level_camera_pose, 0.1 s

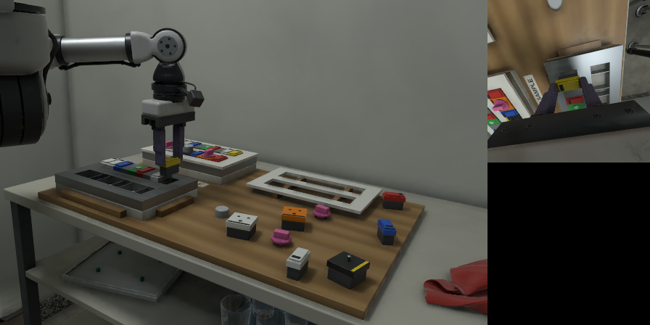R -145 231 834, 0 100 0, -52 0 -85, 44. Base. Camera 339, 1 27 96, 100 -5 0
R464558459500600500448500415044 B500500500

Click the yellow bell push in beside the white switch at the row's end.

R464558459500600500447500415034
